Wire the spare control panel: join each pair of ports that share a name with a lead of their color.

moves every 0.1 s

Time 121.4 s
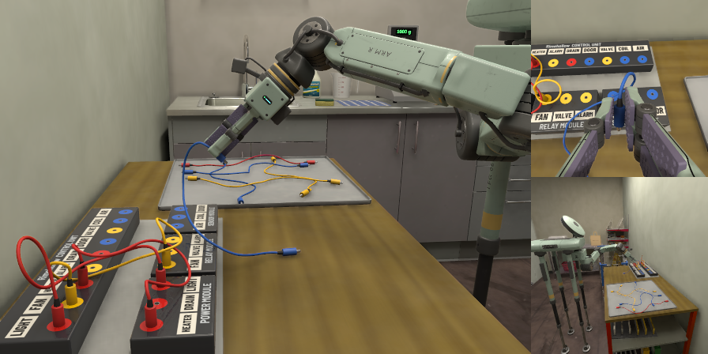C515 R476545455430571497495500600012e590521400

R469539529500491501500
R472545517500491501500
R473545506500492501500
R474540499500493501500
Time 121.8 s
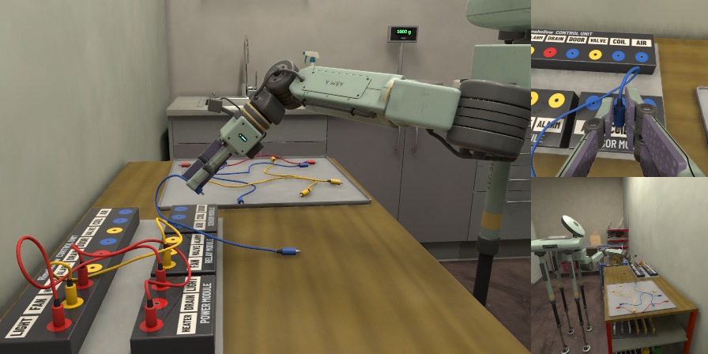C515 R464563461430570488484500599012e573524405

R472527494500495501500
R470515493
R472506494
R480502496
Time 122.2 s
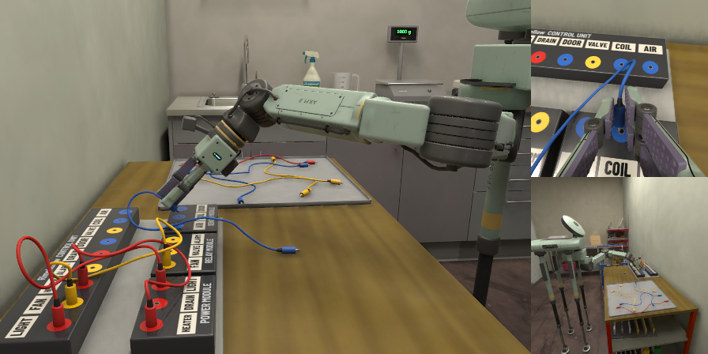C515 R453569459430570486481500598012e565529409

R489499498
R496499499
hold
hold
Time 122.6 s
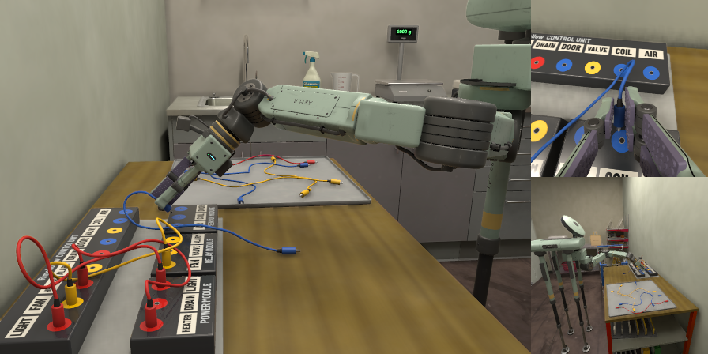C515 R451569458430570486481500598012e564529409

R504503502
R507506505
R507507504
R504507502
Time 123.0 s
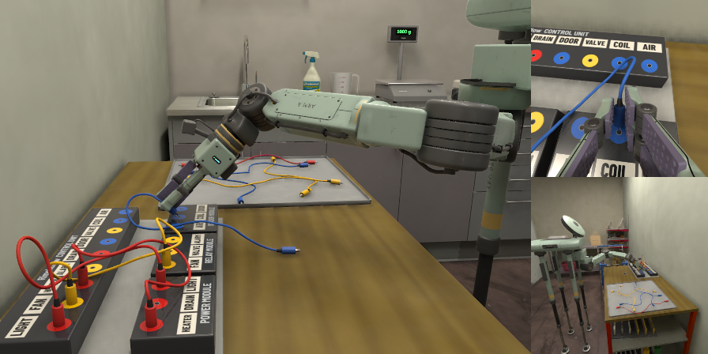C515 R454571460430570486480500598012e565530409

R502505500
R501503500
R502501500
R504500501
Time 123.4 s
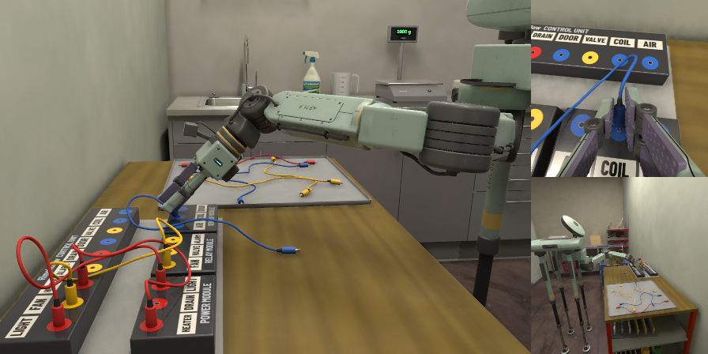C515 R454572460429570486480500598013e565531409

R506498501
R509497502
R511498502
R511499502
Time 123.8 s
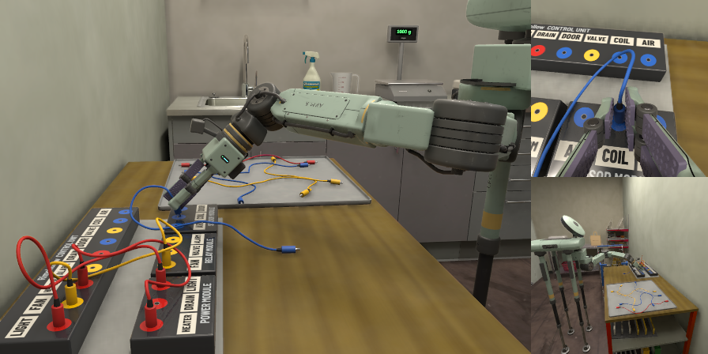C515 R458570461429569486481500598013e567530408

hold
hold
hold
hold
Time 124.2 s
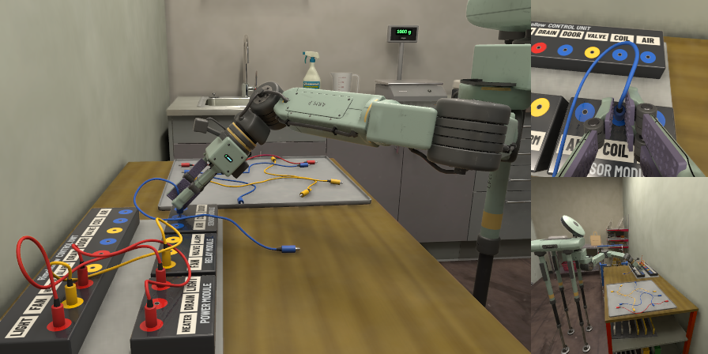C515 R459570461429569486481500598013e568530407

R500502500500500499490
hold
hold
hold
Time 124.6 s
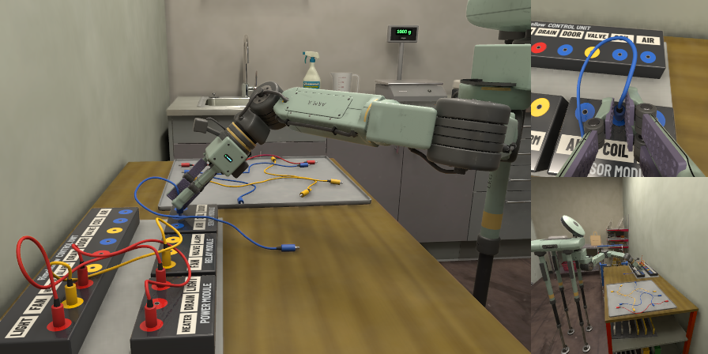C515 R459570461430570486481500598012e567529407

hold
hold
hold
R498502499500500499500
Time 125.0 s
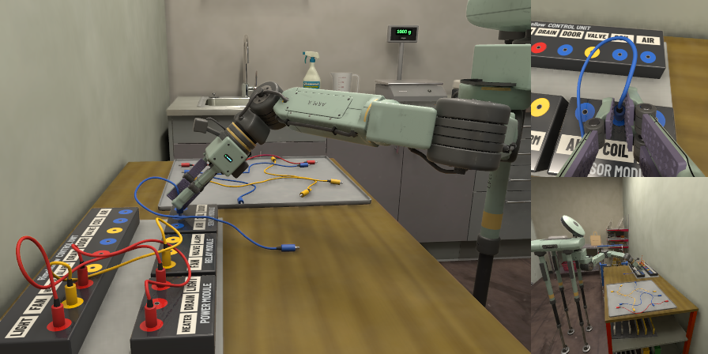C515 R459570461430570486481500598011e567529407

R498504499500500498500
R498510499
R499516499
R500524499
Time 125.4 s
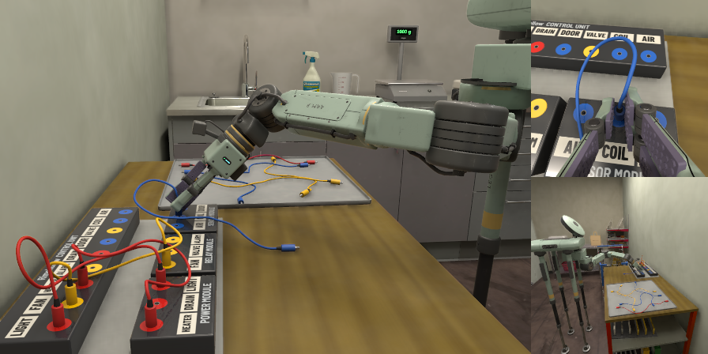C515 R458572461429569486481500598011e567530407

R500526499
R500523499
hold
hold
R500512499
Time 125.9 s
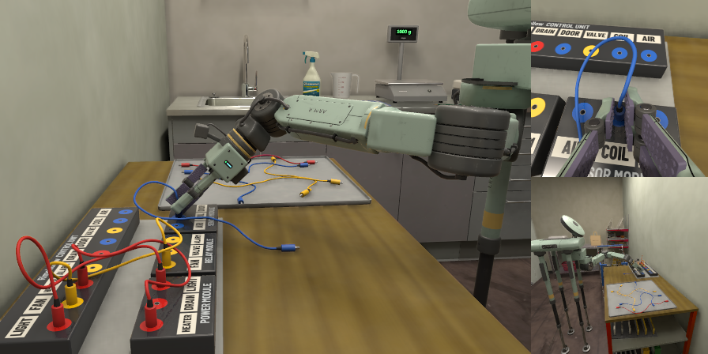C515 R458573461428568486481500598011e567532407

R500504499501499495511e498494502
R500502499e498494502
Re498496502
R499501501
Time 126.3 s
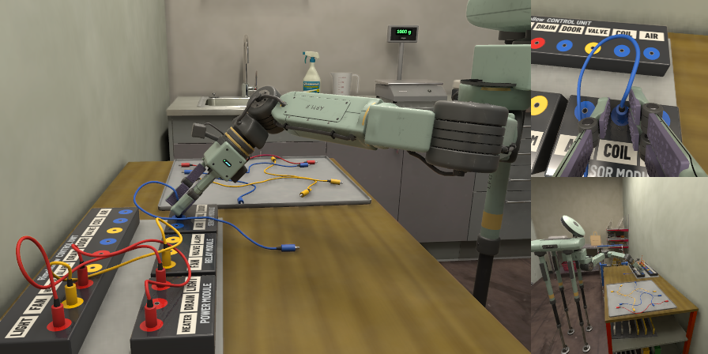C515 R458573460431570486480500598022e567530407

R500500501
R503496501
R508488502
R517475504
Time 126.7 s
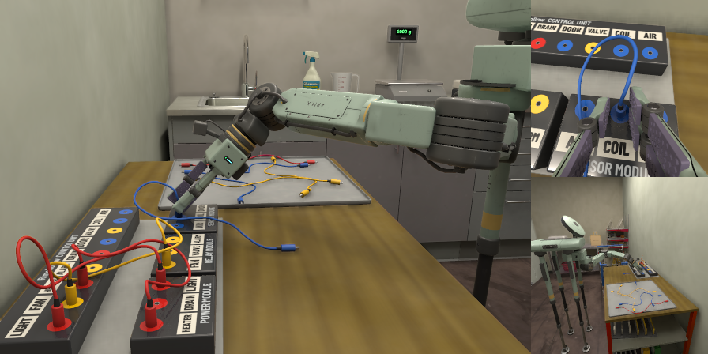C515 R460571461431571486480500598023e568529407

R526465505
R533462504500501497500
R538464501501501493500
R541476494503502486500
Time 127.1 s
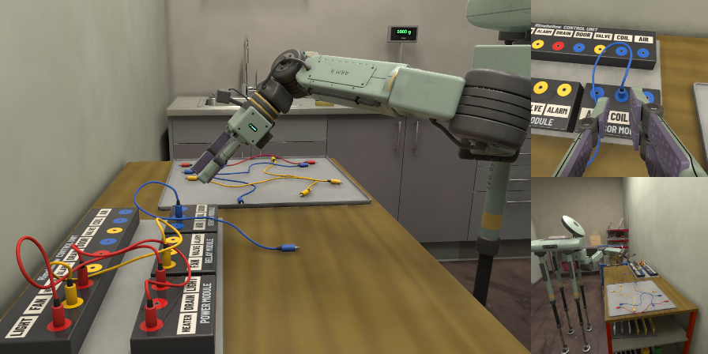C515 R473556462434574487481500598023e576520405

R544490486504503478500
R545506479505504470500
R546517475506505465500
R544528475506505464500
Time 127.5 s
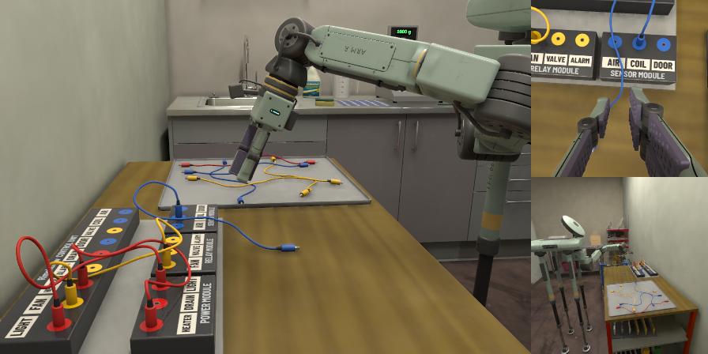C515 R491556454465594495486500599023e582517403

R540536476504505467500
R529542482503504475500
R520543487502503483500
R511535493501501491500
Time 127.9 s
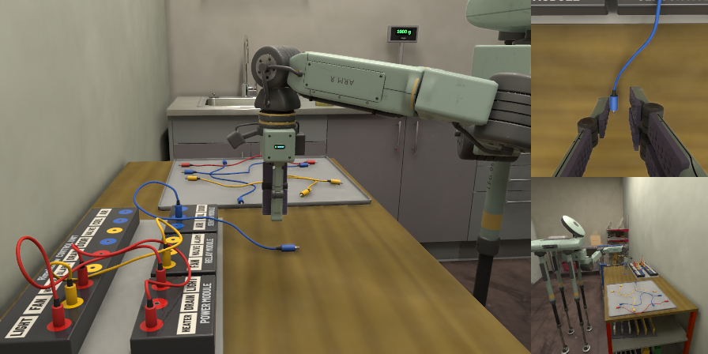C515 R504573446501600501493500600023e581523402

R504522498500500496500
R501510500
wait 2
R500500500
R500501500
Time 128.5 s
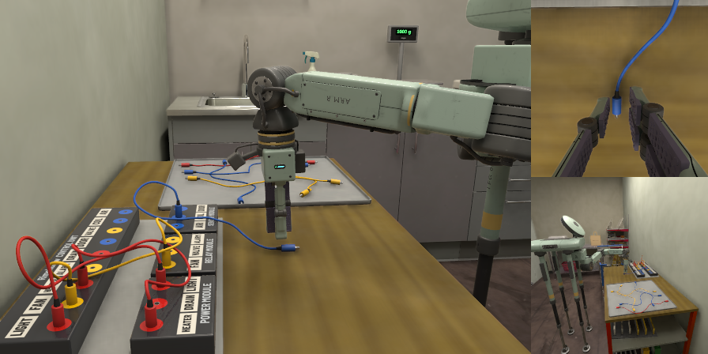C515 R505578446505600501493500600023e581525402

R500505499
R501509498500501500500
R501513498
R501514498
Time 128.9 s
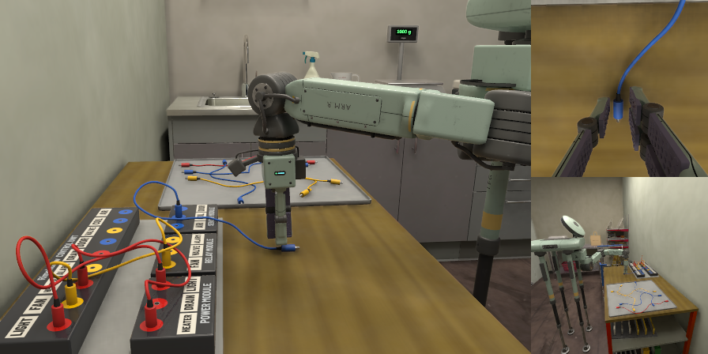C515 R505582445505600501493500600023e581527401

R501512498
R500509499
R500505500
hold
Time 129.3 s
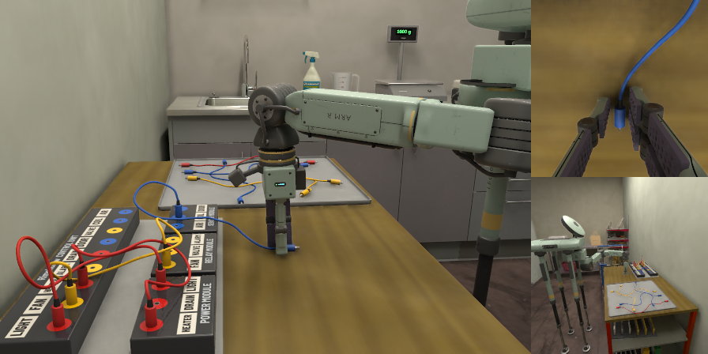C515 R505586445505600500493500600023e581529401

hold
R500500500500500500489
hold
hold
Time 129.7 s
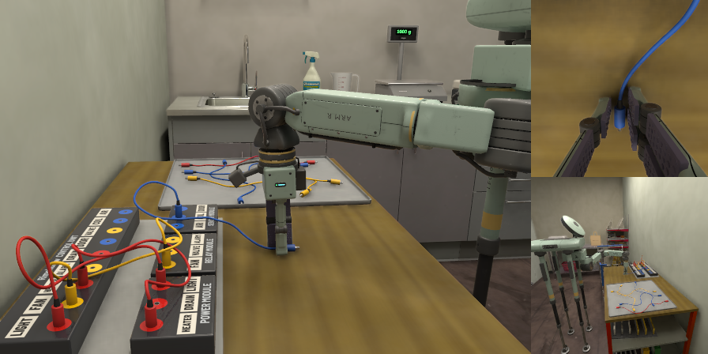C515 R505586445505600500493500600016e582529401

hold
hold
hold
R498493500500501501500
R496484500500501502500
